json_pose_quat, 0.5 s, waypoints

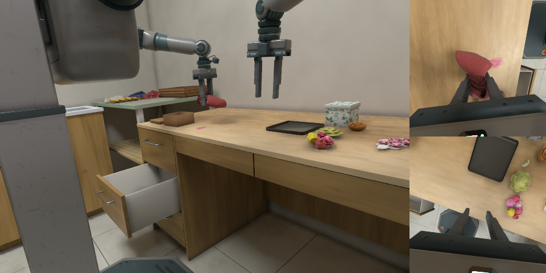R 527 -181 893, 1 9 -100, 17 -98 -8, 50. L 642 253 842, 0 -1 -100, -99 -14 0, 40. Base. Camera -164 -670 962, 62 75 -23, 75 -65 -9
{"right": {"position": [0.527, -0.181, 0.893], "rotation": [0.042, -0.996, -0.084, -0.007], "gripper": 0.050}, "left": {"position": [0.642, 0.253, 0.842], "rotation": [0.002, 0.754, -0.657, 0.001], "gripper": 0.040}, "base": [0.000, 0.000, 0.000]}

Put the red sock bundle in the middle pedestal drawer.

{"left": {"position": [0.644, 0.252, 0.842]}}
